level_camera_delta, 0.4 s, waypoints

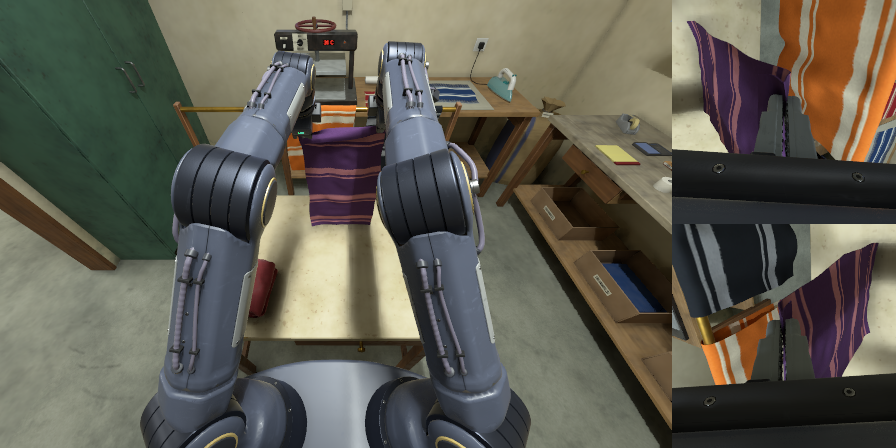R 120 352 639, 1 84 55, 0 55 -84, 3. L -81 369 640, 0 84 55, 0 -55 84, 2. Base. Head 0 50. Camera 1599, 0 77 64, 100 0 0

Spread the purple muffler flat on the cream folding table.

R500500500500500500503 L500500500500500500502 B500500500 E500500
